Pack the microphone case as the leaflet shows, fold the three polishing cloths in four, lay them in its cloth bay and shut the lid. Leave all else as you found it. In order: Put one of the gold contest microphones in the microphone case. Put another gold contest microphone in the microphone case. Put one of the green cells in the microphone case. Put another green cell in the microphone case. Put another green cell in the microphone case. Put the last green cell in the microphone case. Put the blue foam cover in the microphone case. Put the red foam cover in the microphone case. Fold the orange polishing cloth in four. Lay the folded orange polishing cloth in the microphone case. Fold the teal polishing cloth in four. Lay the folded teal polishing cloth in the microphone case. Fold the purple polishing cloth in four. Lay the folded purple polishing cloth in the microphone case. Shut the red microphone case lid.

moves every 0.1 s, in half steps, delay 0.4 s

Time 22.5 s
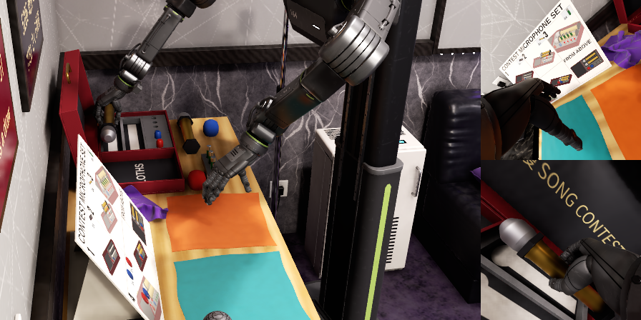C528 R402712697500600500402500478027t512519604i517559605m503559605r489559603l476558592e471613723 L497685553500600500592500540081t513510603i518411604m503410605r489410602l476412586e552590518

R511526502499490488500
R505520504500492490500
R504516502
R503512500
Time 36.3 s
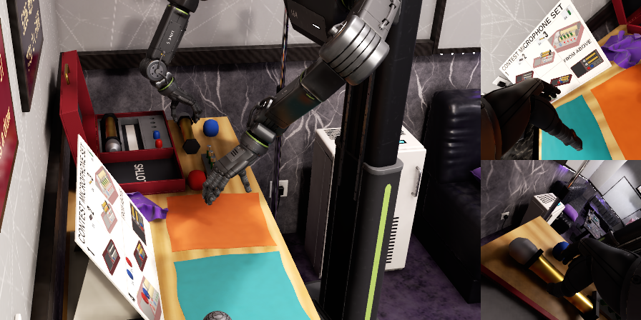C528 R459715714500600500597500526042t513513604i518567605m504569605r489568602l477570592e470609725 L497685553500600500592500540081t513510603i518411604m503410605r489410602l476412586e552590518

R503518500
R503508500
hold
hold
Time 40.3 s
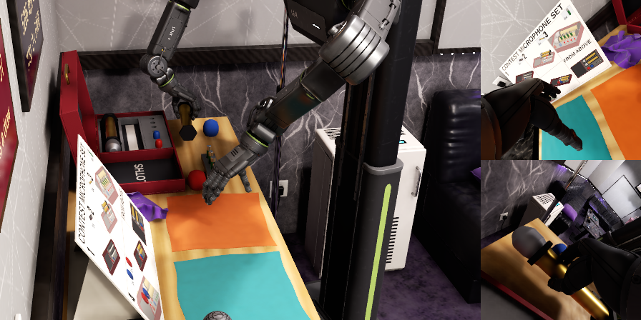C528 R459711714500600500597500523030t514518604i518562605m503561605r489559602l477558592e471606727 L497685553500600500592500540081t513510603i518411604m503410605r489410602l476412586e552590518

R486488490498546501500
R486488490498546501500
R486490490500546500500
R484490492500544500500
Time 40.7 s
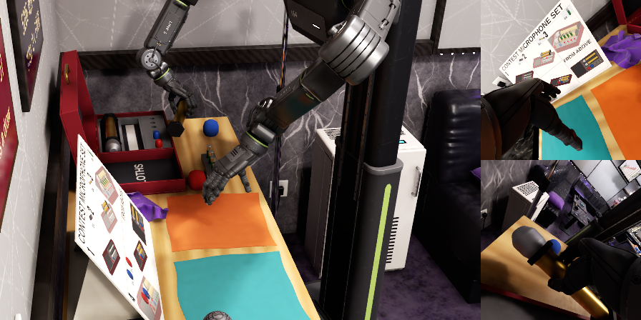C528 R457708712500600501600500499030t513518604i518562605m503561605r489560602l477558592e472605729 L497685553500600500592500540081t513510603i518411604m503410605r489410602l476412586e552590518

R484492492500544500500
R483492490498544501500
R483492490498546501500
R486494490500546500500
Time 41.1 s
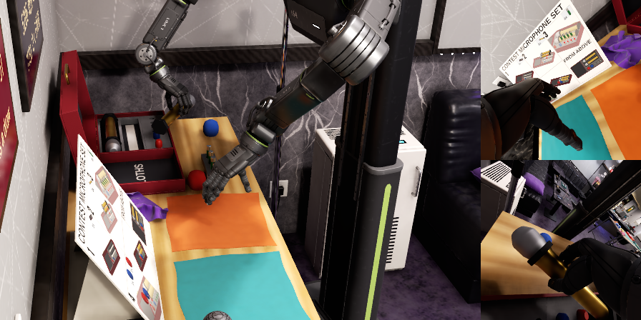C528 R454706711500600501596500471030t513518604i518562605m503561605r489560602l477558592e473605731 L497685553500600500592500540081t513510603i518411604m503410605r489410602l476412586e552590518

R484494492500546500500
R484494492500546500500
R483494490500546503500
R483496490500544503500
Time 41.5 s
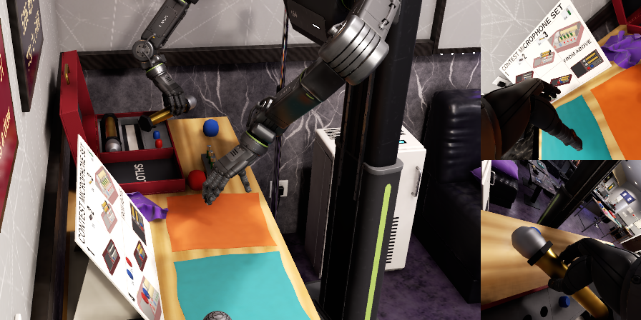C528 R450705709500600500584500446030t513518604i518562605m503561605r489560602l477558592e474605733 L497685553500600500592500540081t513510603i518411604m503410605r489410602l476412586e552590518

R484496492498544501500e503496508
R483496493500546500500
R481496491500546500500
R483496490500546500500
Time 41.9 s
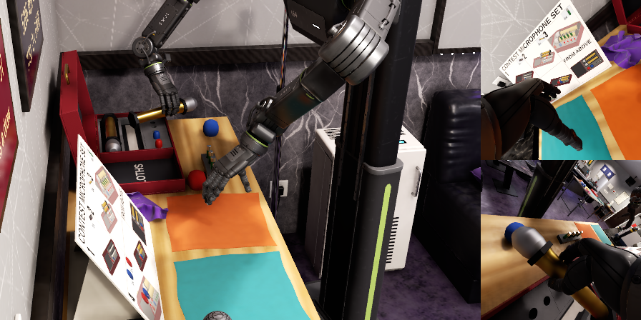C528 R447705707500600501566501425030t513518604i518562605m503561605r489560602l477558592e476605735 L497685553500600500592500540081t513510603i518411604m503410605r489410602l476412586e552590518

R483498490498544501500
R484496492500546503500
R483496493500546503500t499530489
R484496492500546500500
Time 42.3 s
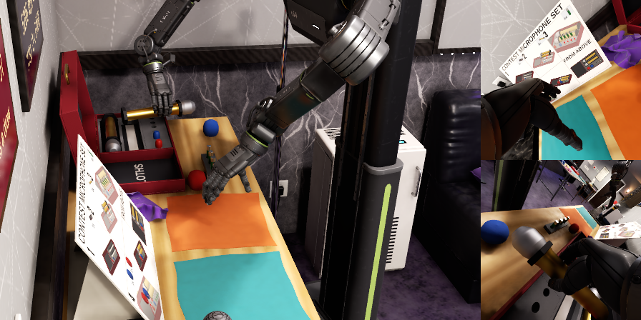C528 R443705706500600501543501410030t513518604i518562605m503561605r489560602l477558592e477605736 L497685553500600500592500540081t513510603i518411604m503410605r489410602l476412586e552590518

R481498491500544500500l501498499
R483498490500544500500
R483498490498544501500
R483496490498546501500
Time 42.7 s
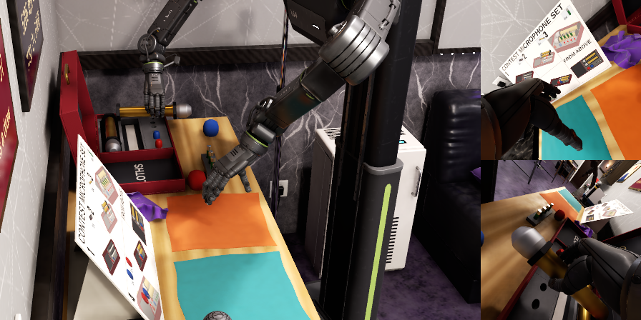C528 R440705705500600500516501401030t513518604i518562605m503561605r489560602l477558592e479604739 L497685553500600500592500540081t513510603i518411604m503410605r489410602l476412586e552590518

R484498492500546503500
R484498492501546502500l500499500
R483500490501544502500
R480500490500544500500
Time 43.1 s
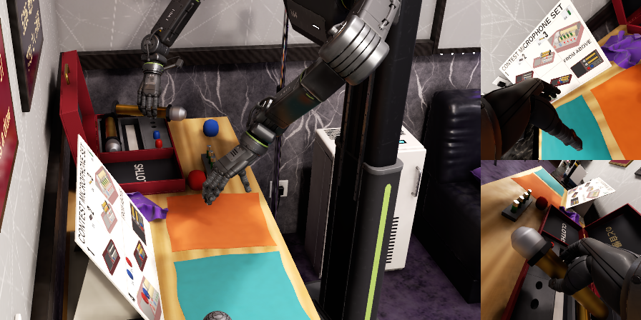C528 R436705703500600500489500401031t512518604i518561605m503561605r489560602l477557591e480604740 L497685553500600500592500540081t513510603i518411604m503410605r489410602l476412586e552590518

R480500490498542501500
R481500491498542501500
R483502490500542500500
R483502490500540500500
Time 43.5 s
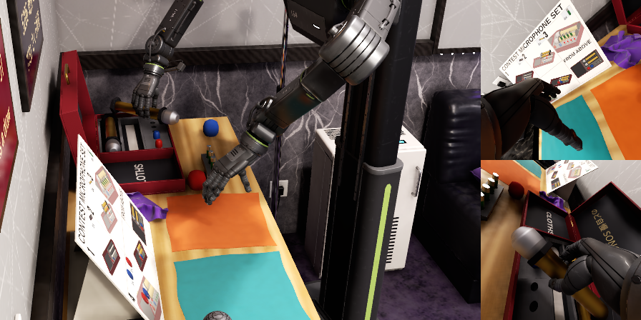C528 R433705702500600501462501408031t512518604i518561605m503561605r489560602l477557591e481603742 L497685553500600500592500540081t513510603i518411604m503410605r489410602l476412586e552590518

R483504490501540502500
R483504490501540502500
R483506490501540502500
R481504491500540500500
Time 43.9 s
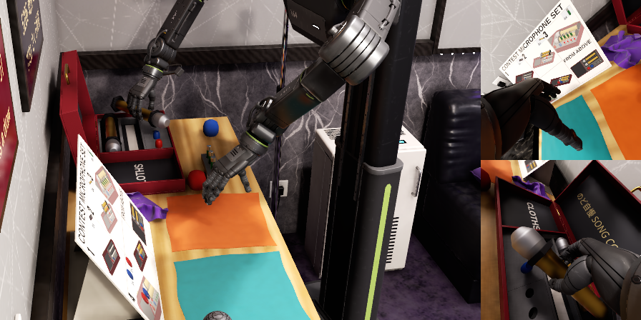C528 R429706700500600500439500421031t512518604i518561605m503561605r489560602l477557591e481604741 L497685553500600500592500540081t513510603i518411604m503410605r489410602l476412586e552590518

R483506490500540500500t501530489l499499500
R481506491500540500500
R483506490501540502500
R482506488500540503500
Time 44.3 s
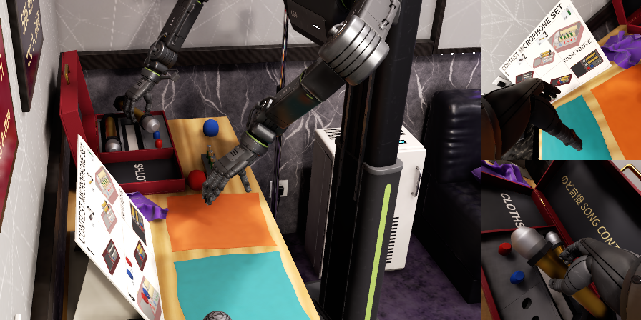C528 R425708699500600501422500438031t512518604i518561605m503561605r489560602l477557591e480604740 L497685553500600500592500540081t513510603i518411604m503410605r489410602l476412586e552590518

R483504490500538503500
R488502494500526500500
R496500498500514500500
hold
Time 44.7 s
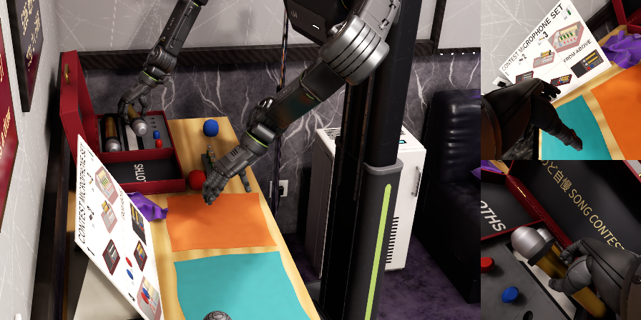C528 R422709697500600500409500459031t512518604i518561605m503561605r489560602l476557591e478606737 L497685553500600500592500540081t513510603i518411604m503410605r489410602l476412586e552590518

hold
hold
R503508498504496502500
R505518494504494502500
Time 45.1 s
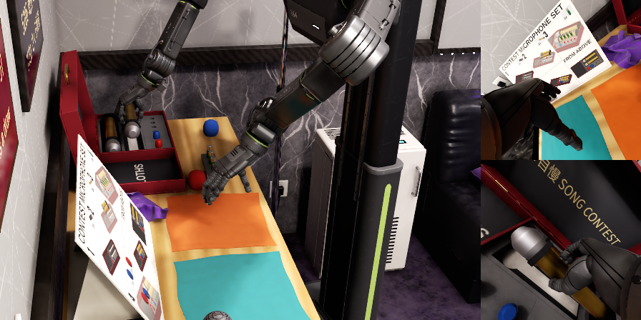C528 R419710696500600500404500473031t512518604i518561605m503561605r489560602l476557591e477608735 L497685553500600500592500540081t513510603i518411604m503410605r489410602l476412586e552590518

R505526494505494504500
R507526495504496502500
R505524497
R503520498
R503516500
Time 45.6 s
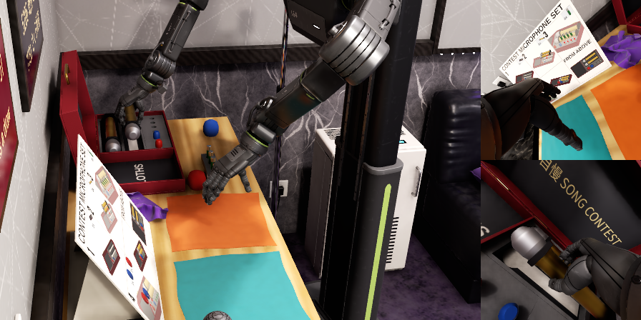C528 R420712696499600501404500472031t512518604i518561605m503561605r489560602l476557591e477610734 L497685553500600500592500540081t513510603i518411604m503410605r489410602l476412586e552590518

R503516500
R503514500501498502500
R503514500
R503510500i499482495m501491498l501499500
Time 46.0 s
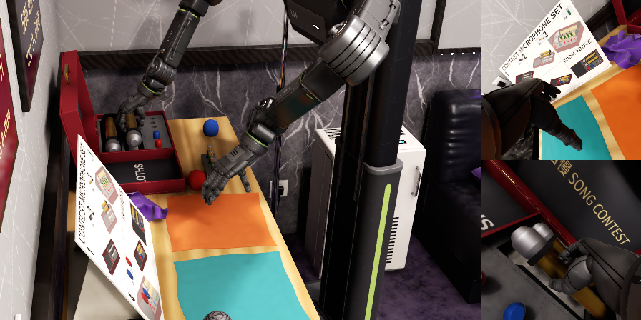C528 R420717695498600503405499470031t512518604i518561605m503561605r489560602l476557591e477614732 L497685553500600500592500540081t513510603i518411604m503410605r489410602l476412586e552590518

hold
hold
hold
R503496500
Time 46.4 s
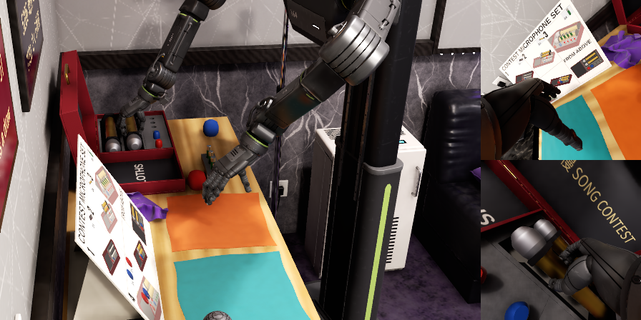C528 R420720695498600503405499469031t512518604i518561605m503561605r489560602l476557591e478616730 L497685553500600500592500540081t513510603i518411604m503410605r489410602l476412586e552590518

hold
Rt501527491i499484496m500492498
R504496499t500522494i500487497m500494498r500495499
Rt499515497i500491499m500496499r500497499l500499500
R506496501t500505499i500497500m500498500r500499500l500501500
Rt500501500i500501500m500501500r500501500
Rt500500499i500501500m500501500r500502500l500502500
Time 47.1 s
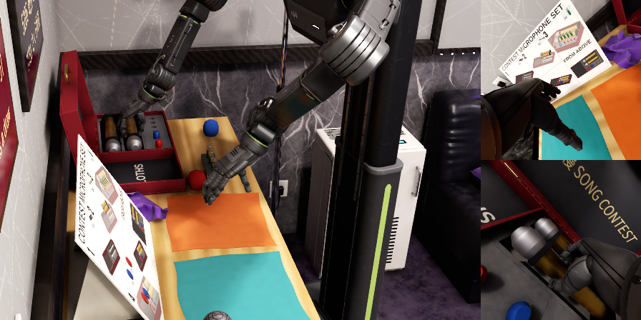C528 R420721695498600503405499469031t512518604i517561605m504561605r489560602l477557592e478617730 L497685553500600500592500540081t513510603i518411604m503410605r489410602l476412586e552590518

Rt500499500i500502500m500502500r500502500l500502500
Rt500498500i500502500m500502500r500502500l500503500
Rt500496500i500503500m500504500r500503500l500504500
Rt500495499i500503499
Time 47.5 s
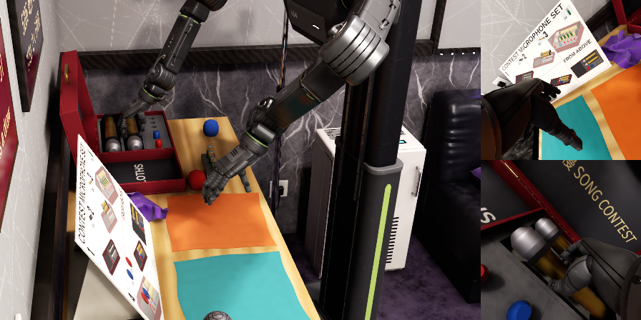C528 R420720695498600503405499469033t513517605i518563606m504562606r489561603l477558592e478617730 L497685553500600500592500540081t513510603i518411604m503410605r489410602l476412586e552590518

Rt500494500i500501500m500501500
Ri500499500m500499500r500501500l500502500
R502496499t500501500i500498500m500499499r501501500l500505500
R503480500
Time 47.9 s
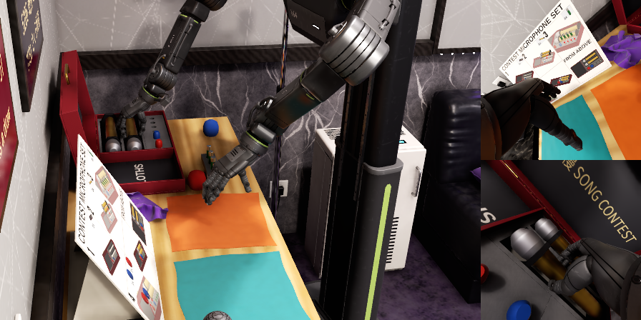C528 R420720695498600503405499469037t513516604i518566606m504565606r489563603l477561592e478617730 L497685553500600500592500540081t513510603i518411604m503410605r489410602l476412586e552590518

R506462501
R507448503
R508448501
R506462501
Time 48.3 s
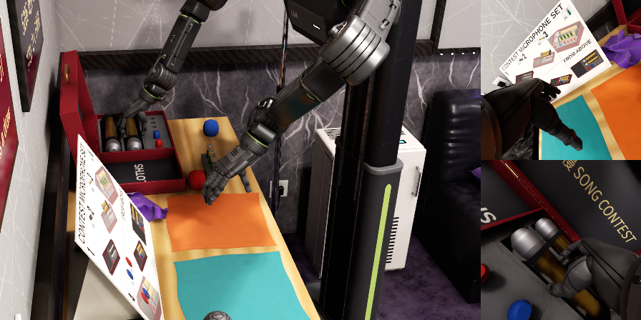C528 R420720695498600503405499469043t512511604i518566605m504566606r489565603l477564592e478617730 L497685553500600500592500540081t513510603i518411604m503410605r489410602l476412586e552590518

hold
hold
hold
hold
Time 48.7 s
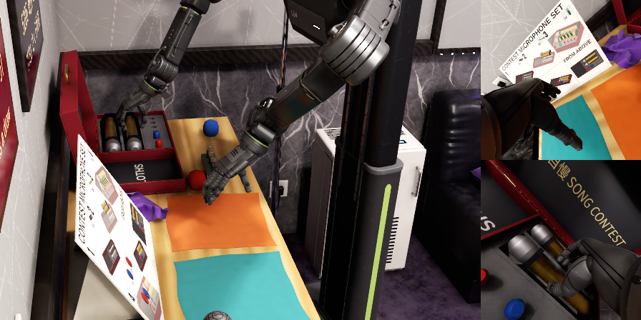C528 R421713695498600504405499469040t513513604i518566605m504566605r490566603l477567592e478611734 L497685553500600500592500540081t513510603i518411604m503410605r489410602l476412586e552590518

Rt500498501i500504501m500502501r500500499
Rt500491501i501511501m500508501r500488495l501495500
Rt500483501i502516501m501516501r501474481l504477493
Rt500481499i502519498m501520500r502471465l506466475
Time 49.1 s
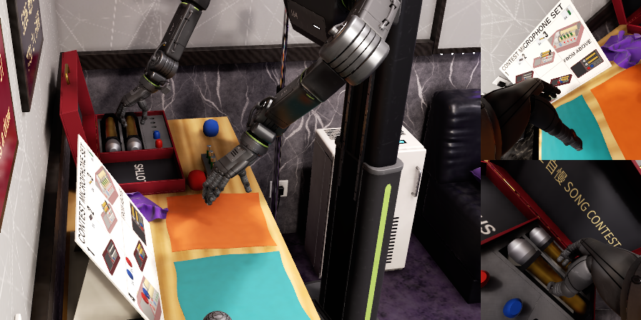C528 R421711695498600503405499469040t513513604i518566605m504566605r490566603l477567592e478609735 L497685553500600500592500540081t513510603i518411604m503410605r489410602l476412586e552590518

Rt500485498m501516499r501481464l503473463
Rm501509499r501494475l501489469
Rr501499490l500499483
Rr500499495
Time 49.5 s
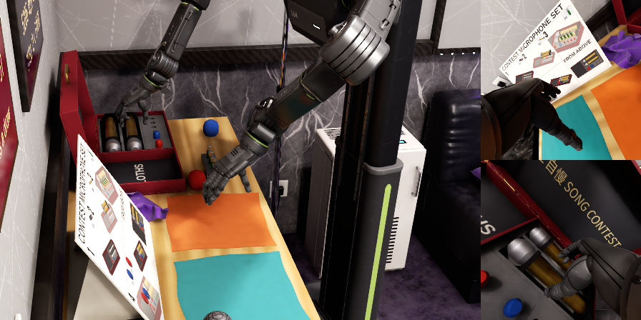C528 R421711695498600503405499469066t512500605i519580607m504577606r491546590l480552588e478609735 L497685553500600500592500540081t513510603i518411604m503410605r489410602l476412586e552590518

R508498497t500502501i500497501m500497500r500500496l501500497
R541494485499504498500t500504501i500496500m500495500
R581488469499506498500t500507501i500496500m500493500
R609486459496506498500t500505501i500498500
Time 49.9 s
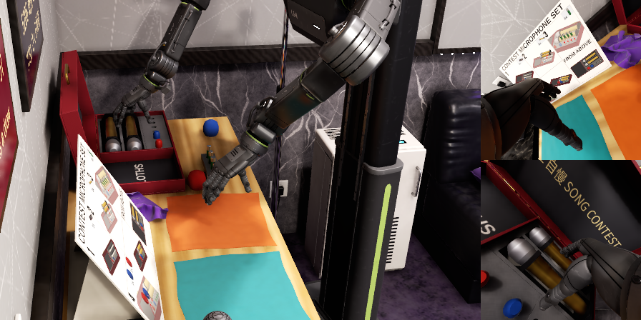C528 R421711695498600503405499469081t512490603i520587605m505589605r492534559l482532553e478609735 L497685553500600500592500540081t513510603i518411604m503410605r489410602l476412586e552590518

R620484454496506498500t500506501i500498499m500494500e518500519
R620486454496506498500t500508500i501495498m500490500e514502512
R620486454497508500500i501506498m500488500
R613490456496508498500t500506499i501510498m500488500
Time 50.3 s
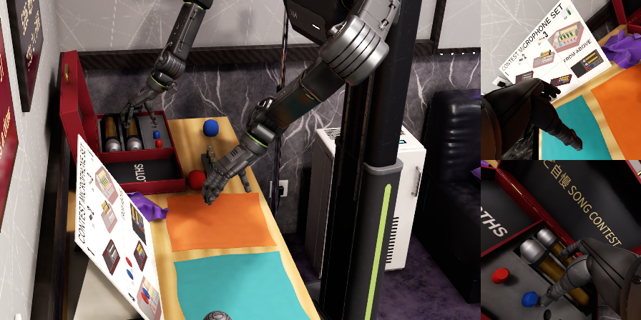C528 R429710692499600503404500471076t512494604i519581607m505583605r492534556l482532550e480609737 L497685553500600500592500540081t513510603i518411604m503410605r489410602l476412586e552590518

R607492458t500505499m500495500
R595496464499504498500t500509500m500495500
R583500468t500502500i499495501m500498500
R569506473499502498500t501511499i499488501m500493498r500500498l500500498
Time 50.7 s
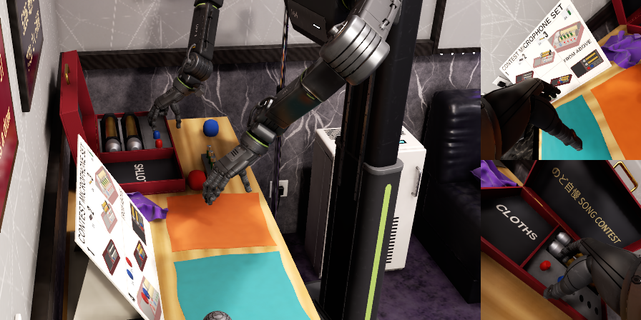C528 R450707683499600501403499476060t512503605i520580606m505572605r492534555l482532550e483609741 L497685553500600500592500540081t513510603i518411604m503410605r489410602l476412586e552590518

R561510476t500501500i500495500m500497500r500501500l500501500
R555512478t500503499i500494499r500500501e498528480
R552512480t500502500i500492499m500500501r500500501l500500501
R551512478t500503500i500489500
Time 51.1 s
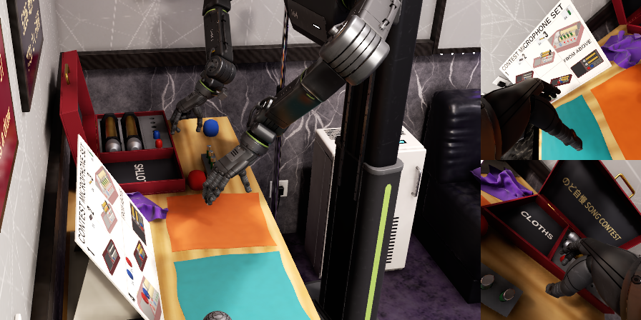C528 R466707676500600500402500478053t512509605i520584606m505566605r492534555l482532550e485614740 L497685553500600500592500540081t513510603i518411604m503410605r489410602l476412586e551590518

R548512481i500488500
R534508486t500507499i500497500m500495499r500500499l500500499
R518504494t500501500i500499500m500499500r500500499l501500500
Rt500501500i500499500r499500500l501500500
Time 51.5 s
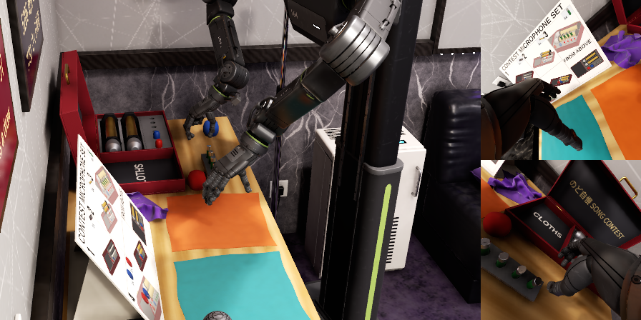C528 R475709672500600500402500478042t513514604i520573605m505563605r492534556l482533550e485619737 L497685553500600500592500540081t513510603i518411604m503410605r489410602l476412586e552590518

Rt500497500i500496500m500502500r500500501
Rt500498500
R501502502t500502500m500498500
R502512503501500502500t500501500m500499500
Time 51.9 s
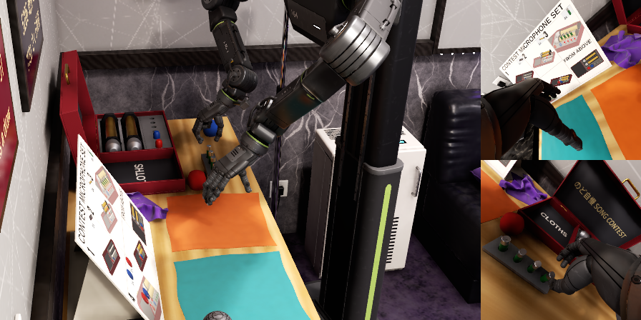C528 R481710670500600500402500478033t513518604i520567605m505561605r492534555l482533550e486623735 L497685553500600500592500540081t513510603i518411604m503410605r489410602l476412586e552590518

R502522503t500509499i500496500m500496499r500500499l500500499
R502526503t500501500i500498500m500499500l499500500
R502526503t500505500i500497500m500497500
R501522502t500497501i500499500m500500501
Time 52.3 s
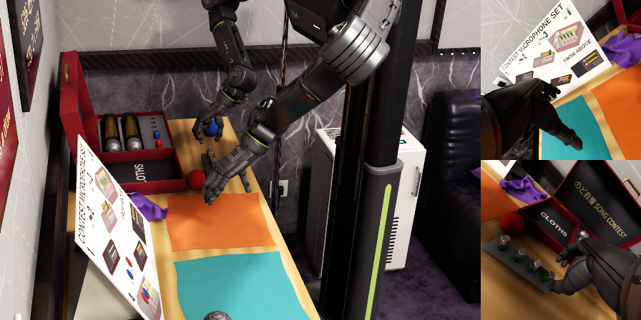C528 R481711670500600500402500478032t513517604i520563605m505561605r492534556l483533550e486623735 L497685553500600500592500540081t513510603i518411604m503410605r489410602l476412586e552590518

R501518502r500500501l501500500
R501512502m500501500
Rt500499500
hold
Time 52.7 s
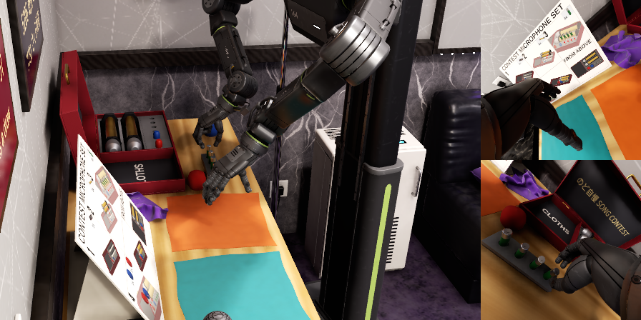C528 R481715671500600500402500478025t513522604i520560605m505559605r492534555l482533550e486625733 L497685553500600500592500540081t513510603i518411604m503410605r489410602l476412586e552590518

hold
Rt500504500i500498500m500498500
Rt500506500i500495500m500495500
hold
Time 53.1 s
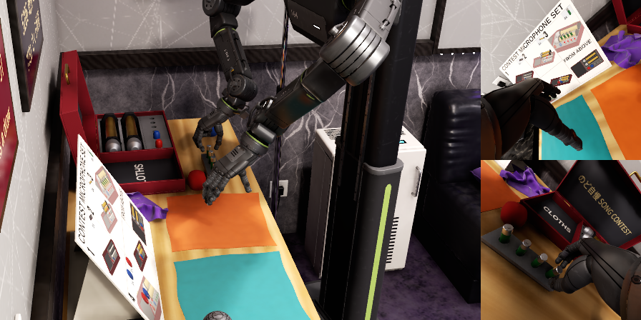C528 R481717671500600500402500478028t513519605i520560605m505559605r492534556l482533550e487626732 L497685553500600500592500540081t513510603i518411604m503410605r489410602l476412586e552590518

Rt500505500i500495500m500495500
Rt500505500i500495500m500495500
Rt500505500i500495500m500495500
Rt500505500i500495500m500495500
Rt500505500i500495500m500495500
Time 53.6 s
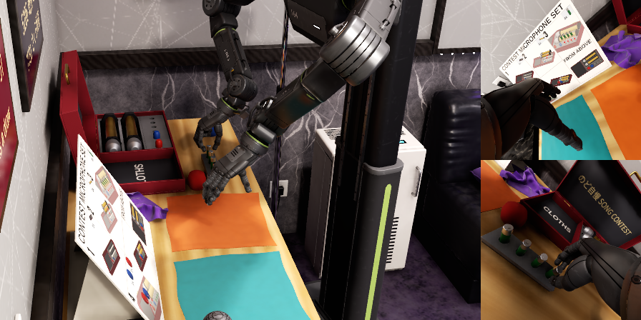C528 R481717671500600500402500478018t513524605i520555605m505555605r492534556l482533550e487626732 L497685553500600500592500540081t513510603i518411604m503410605r489410602l476412586e552590518

Rt500500499i500500499m500495500
Rt501508497i499497498m500498498r500500499
Rt501515495i499494498m500496497r500500497l500500498
Rt501516495
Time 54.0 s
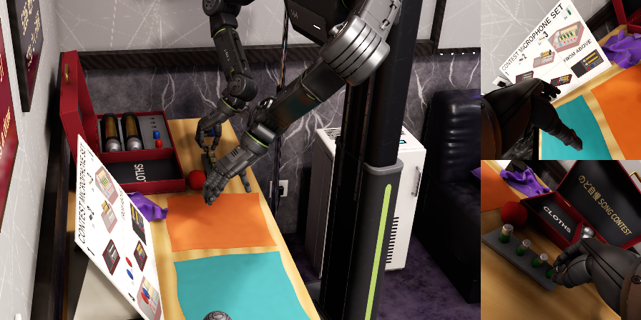C528 R481717671500600500402500478009t513528605i520550606m505549605r492534556l482533550e487626732 L497685553500600500592500540081t513510603i518411604m503410605r489410602l476412586e552590518

Rt501513496i499493498m500495498
Ri498492497r500500498l501500498
Rr500500498
Rm499494497r500500498l501500498
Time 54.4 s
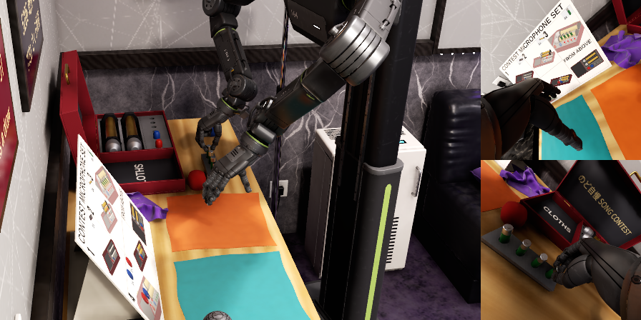C528 R481717671500600500402500478007t513530604i520550605m505549605r492534554l482533549e487626732 L497685553500600500592500540081t513510603i518411604m503410605r489410602l476412586e552590518

hold
Rt501513495r500500498l500500498
Rr500500498
Rt501514495i499492497r500500498l500500498
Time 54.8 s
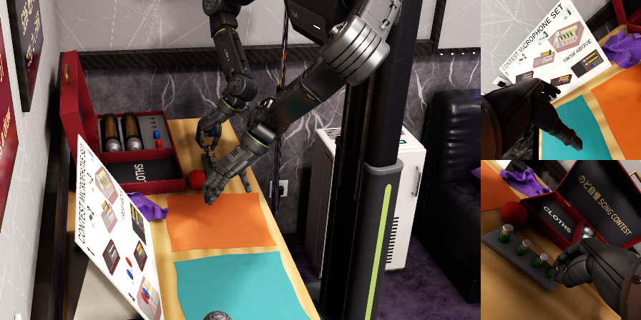C528 R481717671500600500402500478006t513530604i520550605m505549605r492533552l483533547e487626732 L497685553500600500592500540081t513510603i518411604m503410605r489410602l476412586e552590518

Rr500501498l500501499
Ri498491497m500494497l500501499
Rt502515495
R502490499r499501499l500501499
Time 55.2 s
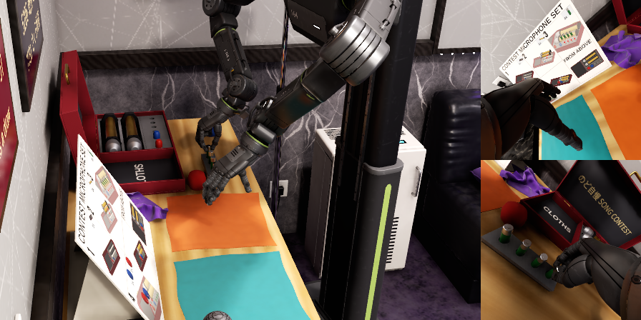C528 R481717671500600500402500478006t513531604i520550605m504548605r492533550l483533545e487626732 L497685553500600500592500540081t513510603i518411604m503410605r489410602l476412586e552590518

R502480499t502515494m500493497
R501472502i498490496
R501468502t502516494r500501499e491480509
R500460503
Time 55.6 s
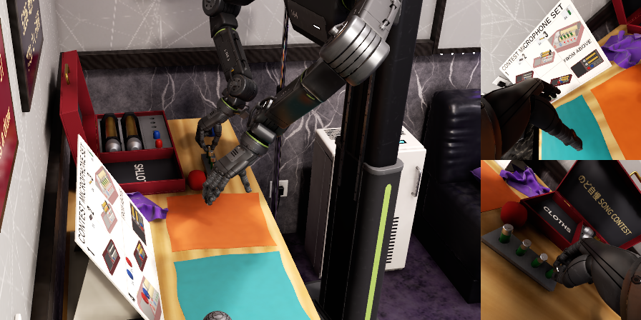C528 R481717671500600500402500478006t513531604i520550605m504548605r492534548l482534544e487626732 L497685553500600500592500540081t513510603i518411604m503410605r489410602l476412586e552590518

R495454506
R480458520i499489496r500501500
R460466533
R434480552
